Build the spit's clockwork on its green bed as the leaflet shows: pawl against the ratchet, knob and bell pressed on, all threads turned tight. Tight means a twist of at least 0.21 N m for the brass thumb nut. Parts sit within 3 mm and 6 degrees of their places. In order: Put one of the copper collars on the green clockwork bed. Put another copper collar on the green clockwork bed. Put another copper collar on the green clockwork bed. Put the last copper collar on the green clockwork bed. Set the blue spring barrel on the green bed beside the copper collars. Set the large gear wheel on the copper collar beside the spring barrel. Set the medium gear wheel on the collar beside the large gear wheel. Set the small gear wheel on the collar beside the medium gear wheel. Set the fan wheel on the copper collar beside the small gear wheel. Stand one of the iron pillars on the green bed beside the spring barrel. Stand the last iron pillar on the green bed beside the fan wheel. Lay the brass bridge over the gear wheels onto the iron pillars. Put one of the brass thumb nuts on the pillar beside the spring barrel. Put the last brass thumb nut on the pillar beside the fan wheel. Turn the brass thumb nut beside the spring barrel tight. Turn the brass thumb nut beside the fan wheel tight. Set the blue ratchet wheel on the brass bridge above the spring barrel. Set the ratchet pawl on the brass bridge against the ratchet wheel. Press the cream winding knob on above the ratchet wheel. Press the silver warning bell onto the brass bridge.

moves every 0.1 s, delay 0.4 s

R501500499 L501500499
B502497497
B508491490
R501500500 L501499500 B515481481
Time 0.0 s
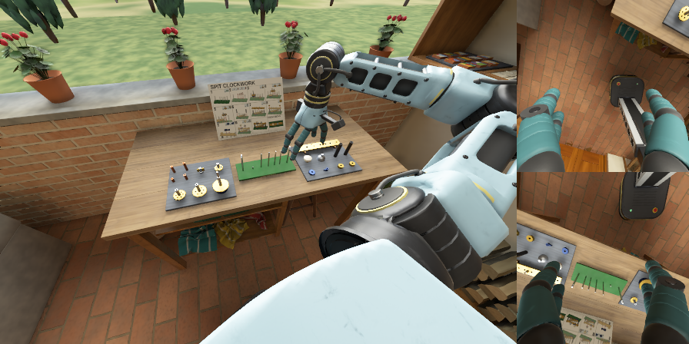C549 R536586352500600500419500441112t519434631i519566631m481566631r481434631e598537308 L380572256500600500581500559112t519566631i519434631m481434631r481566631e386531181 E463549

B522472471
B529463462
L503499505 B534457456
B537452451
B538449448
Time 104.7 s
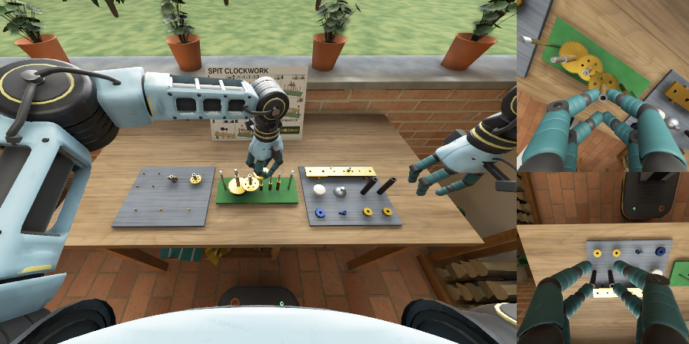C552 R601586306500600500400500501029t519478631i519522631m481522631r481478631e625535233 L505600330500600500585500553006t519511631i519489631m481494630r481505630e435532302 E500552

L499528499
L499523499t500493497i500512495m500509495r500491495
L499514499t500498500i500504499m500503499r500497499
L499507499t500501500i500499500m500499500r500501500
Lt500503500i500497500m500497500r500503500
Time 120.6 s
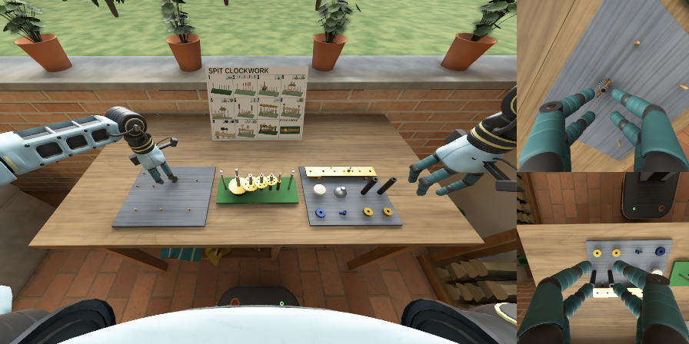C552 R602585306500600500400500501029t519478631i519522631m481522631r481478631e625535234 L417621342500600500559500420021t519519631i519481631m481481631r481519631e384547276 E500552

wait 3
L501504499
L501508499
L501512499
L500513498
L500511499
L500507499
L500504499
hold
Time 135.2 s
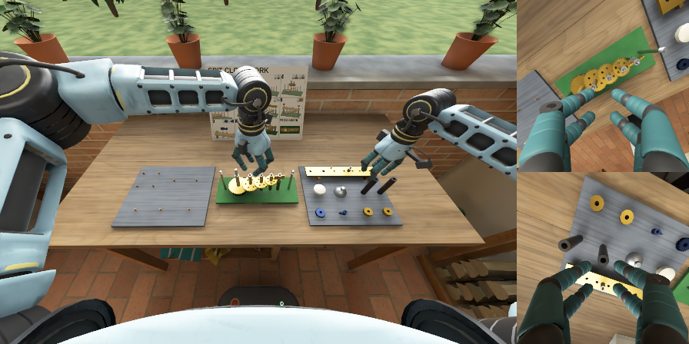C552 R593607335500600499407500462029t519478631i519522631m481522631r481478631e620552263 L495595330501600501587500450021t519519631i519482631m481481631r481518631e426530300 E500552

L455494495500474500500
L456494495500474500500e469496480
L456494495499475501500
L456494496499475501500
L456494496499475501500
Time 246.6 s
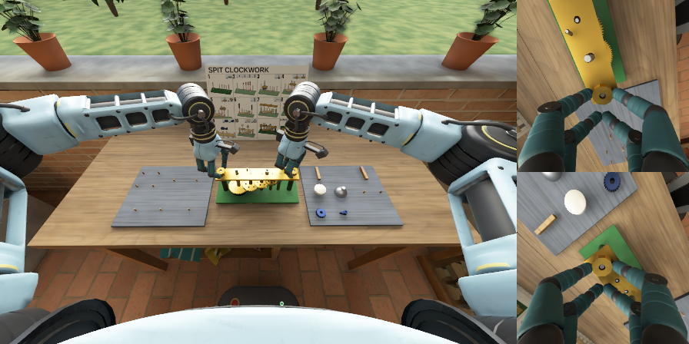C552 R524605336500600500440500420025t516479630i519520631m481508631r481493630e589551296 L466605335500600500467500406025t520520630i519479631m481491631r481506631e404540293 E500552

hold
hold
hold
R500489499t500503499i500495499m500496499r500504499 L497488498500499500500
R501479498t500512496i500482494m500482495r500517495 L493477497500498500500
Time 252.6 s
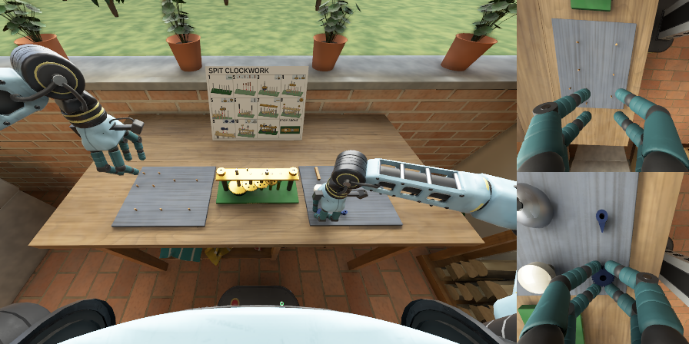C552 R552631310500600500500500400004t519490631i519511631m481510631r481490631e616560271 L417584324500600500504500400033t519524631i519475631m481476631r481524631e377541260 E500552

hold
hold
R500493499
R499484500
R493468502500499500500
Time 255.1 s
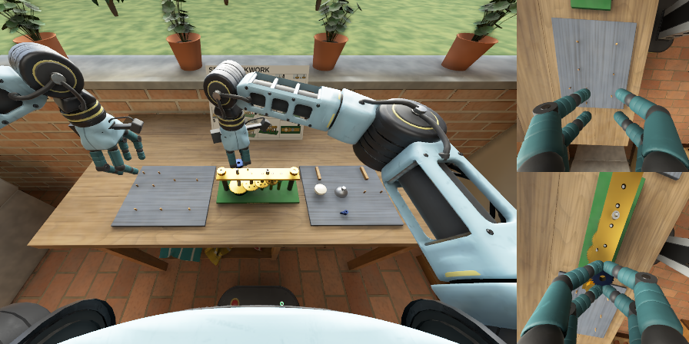C552 R485594333501600499530499404000t520494630i519507630m481505630r481494630e556546303 L417584324500600500504500400033t519524631i519475631m481476631r481524631e377541260 E500552

R501501499
hold
hold
hold
hold
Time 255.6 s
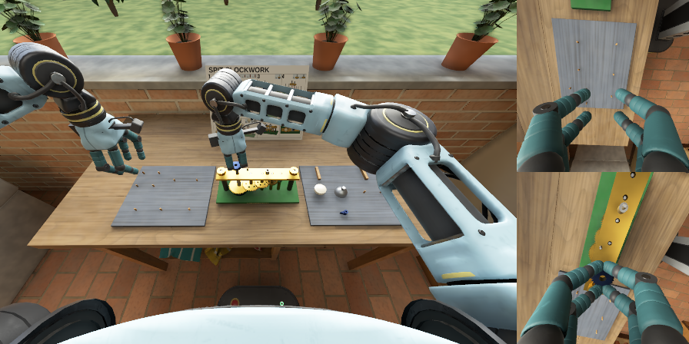C552 R483598334500600500530500405000t520494630i519507630m481505630r481494630e553547303 L417584324500600500504500400033t519524631i519475631m481476631r481524631e377541260 E500552

R502500499
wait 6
R501500499
R501501499
R501505499
R501508499
R501510499
R501509499
R501506499
R501504498
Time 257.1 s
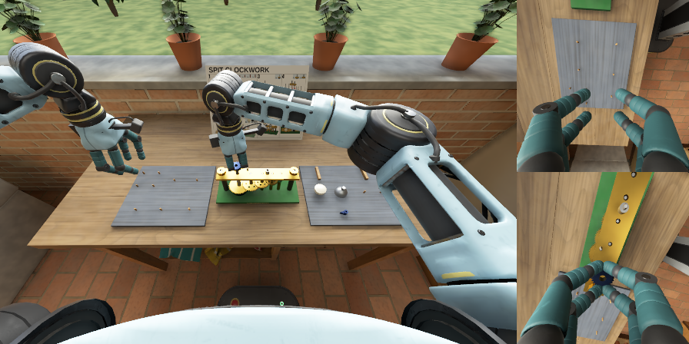C552 R483599334500600500530500405000t520494630i519507630m481505630r481494630e554548303 L417584324500600500504500400033t519524631i519475631m481476631r481524631e377541260 E500552

hold
hold
hold
R501502499
R501505499
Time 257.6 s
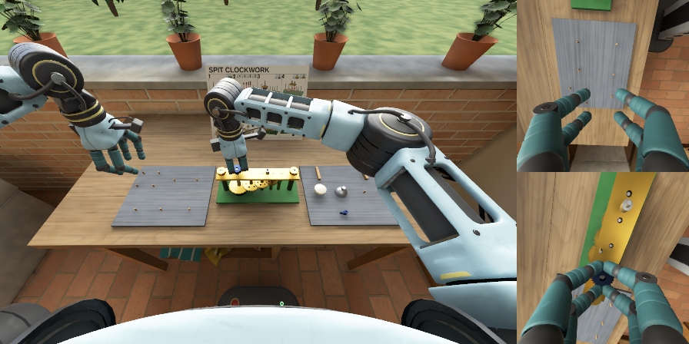C552 R483602334500600500530500405000t520494630i519507630m481505630r481494630e554549303 L417584324500600500504500400033t519524631i519475631m481476631r481524631e377541260 E500552

R501509499
R502510499
R502508499
R501505499m500490495
Rt499501499i500495498m500496497r500505497
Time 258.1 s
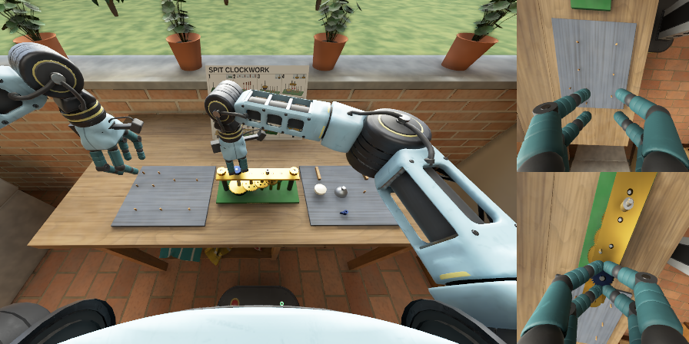C552 R483604334500600500530500405000t520494630i519507630m481505630r481494630e554550303 L417584324500600500504500400033t519524631i519475631m481476631r481524631e377541260 E500552

Rt499492500i500505500m500507500r500494500
Rt499487501i500512501m500514501r500487501
Rt499487501i500513501m500515501r500486501
Rt499488501i500512501m500514501r500486501
Rt500492501i500509501m500511501r500489501
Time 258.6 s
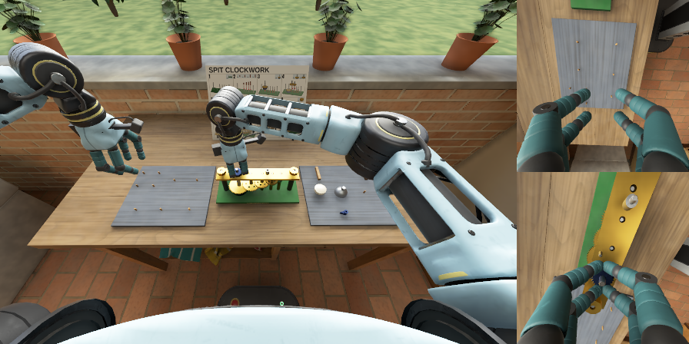C552 R483606334500600500530500405000t520493630i519508630m481506630r481493630e554551303 L417584324500600500504500400033t519524631i519475631m481476631r481524631e377541260 E500552

Rt500497501i500507501m500505501r500492501
Rt500501500m500499500
Rt500503500m500497500
hold
Rr500498502
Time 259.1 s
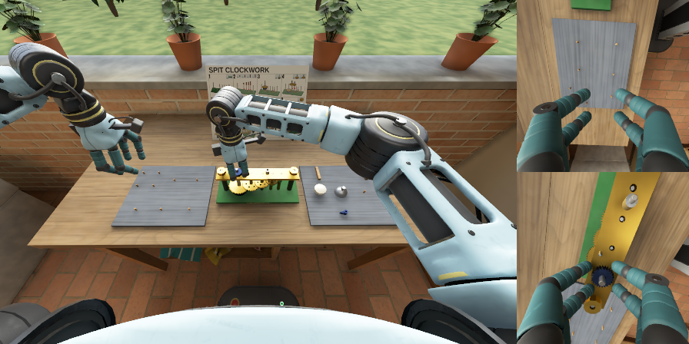C552 R483606334500600500530500405027t518477631i519520630m481523631r481479630e554551303 L417584324500600500504500400033t519524631i519475631m481476631r481524631e377541260 E500552

Ri500502502
Rr500499502
hold
R501498499t500502500i500498500m500498500r500502500
R502492499t500505498i500492497m500493498r500508497
R506482497500496500500t500509497i500487495m500488496r500514495
R513468494500491500500t500509497i500486495m500487496r500514495
R525464489500481500500r500510497
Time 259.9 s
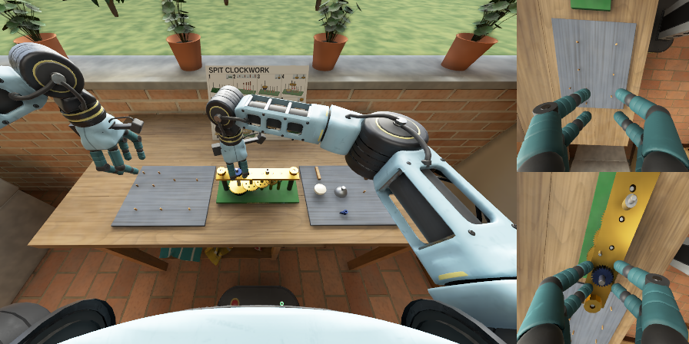C552 R483606334500600501530500405027t518480631i519523632m481520631r481477632e554551303 L417584324500600500504500400033t519524631i519475631m481476631r481524631e377541260 E500552

R539467484500470500500t500494502i500506503m500507503r500494503
R552481481499461500500
R561496479499455500500
R566510478499452499500
R567519478499451499500
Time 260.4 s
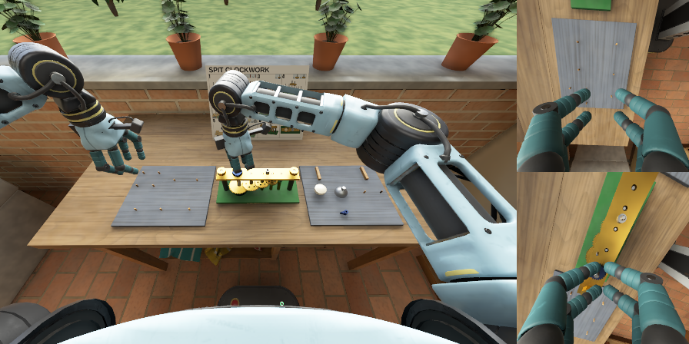C552 R488596332500600501542501409003t518490628i519509627m481507627r481492627e558548303 L417584324500600500504500400033t519524631i519475631m481476631r481524631e377541260 E500552

R568524478499450499500
R568526478499450499500
R569527480499450499500
R569527481499450499500
R569527482499450499500
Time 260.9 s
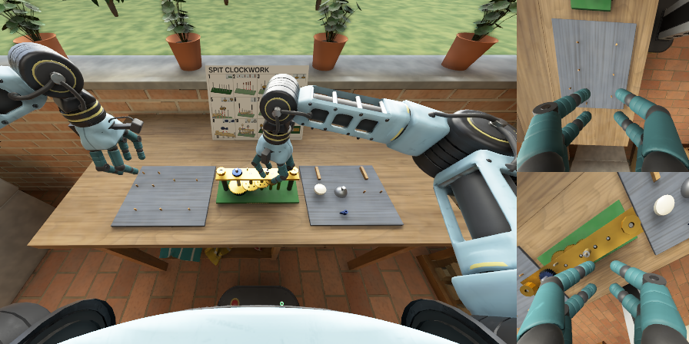C552 R510596325499600501585501447020t518482631i519518631m481517631r481483631e582548299 L417584324500600500504500400033t519524631i519475631m481476631r481524631e377541260 E500552

R568526483499450499500e546503451
R568526484499451499500
R567526485499451499500
R565526486500451499500
R562525488500452499500
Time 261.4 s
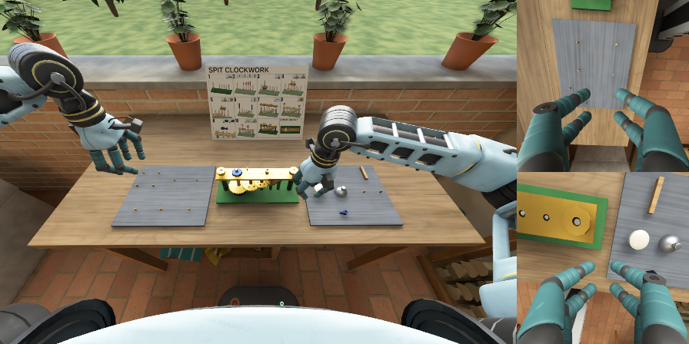C552 R540608316499600501598501522020t518482631i519518631m481518631r481483631e607554283 L417584324500600500504500400033t519524631i519475631m481476631r481524631e377541260 E500552

R554523489500458499500
R543520492500467499500
R528516494500478500500
R515512497500488500500
R506508498
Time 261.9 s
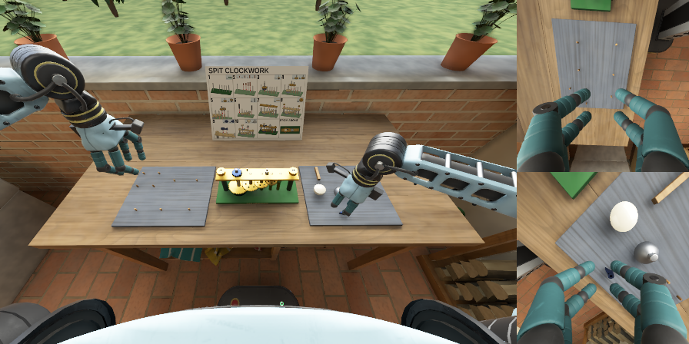C552 R567620311500600500561500579020t518482631i519518631m481518631r481483631e622555261 L417584324500600500504500400033t519524631i519475631m481476631r481524631e376541260 E500552

hold
R500502499
hold
hold
hold
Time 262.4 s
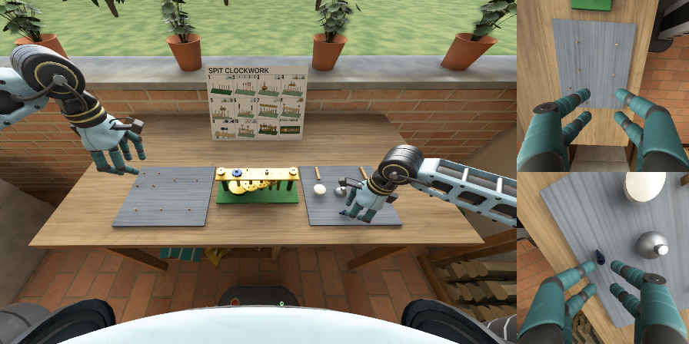C552 R576625309499600500539500592020t518482631i519518631m481518631r481483631e625555252 L417584324500600500504500400033t519524631i519475631m481476631r481524631e376541260 E500552

hold
hold
hold
R499500499
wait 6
R499503499500499500500
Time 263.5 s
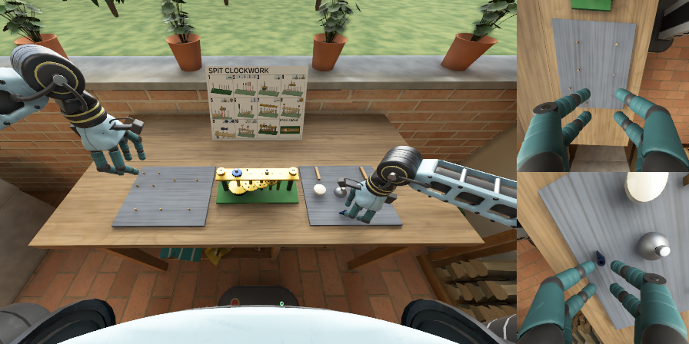C552 R576626309500600500539500592020t518482631i519518631m481518631r481483631e625555252 L417584324500600500504500400033t519524631i519475631m481476631r481524631e376541260 E500552

R499506498500498500500
R499510498
R500511498
R500509499
R500506499
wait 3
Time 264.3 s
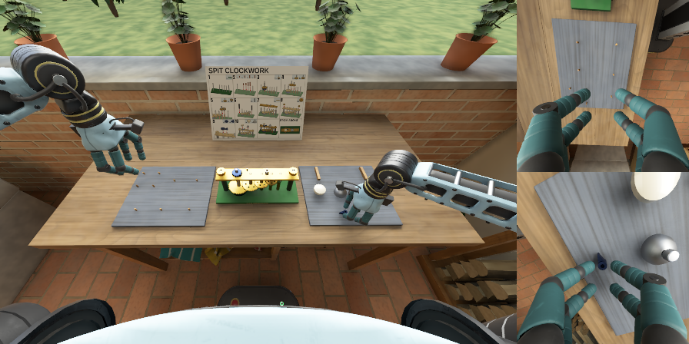C552 R576629309500600500537500593020t518482631i519518631m481518631r481483631e624555253 L417584324500600500504500400033t519524631i519475631m481476631r481524631e376541260 E500552

R500500499t500504500i500495500m500495500r500505500
hold
Rr500505500
Rt500504500i500495500m500495500r500505500
Rt500504500i500495500m500495500r500505500
Ri500498500r500505500
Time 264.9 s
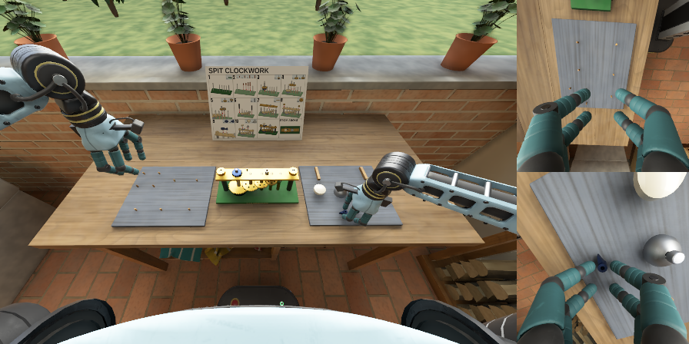C552 R576630309500600500537500593016t518484631i519516631m481516631r481484631e624556253 L417584324500600500504500400033t519524631i519475631m481476631r481524631e376541260 E500552

Rt500499500i500501500m500495500r500505500
Rm500495500r500505500
Rt500501500i500497499m500499500r500501500
Rt500505498i500492497m500496497r500505497
Rt500508497i500487495m500491495r500509495
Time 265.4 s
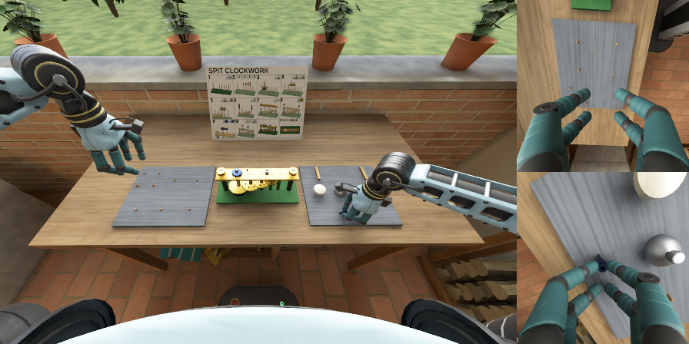C552 R576630309500600500537500593009t518487631i519513632m481509631r481491631e624556253 L417584324500600500504500400033t519524631i519475631m481476631r481524631e376541260 E500552

Rt500509497i500485494m500488494r500512494
hold
hold
R500492499
R499483500
R493467501
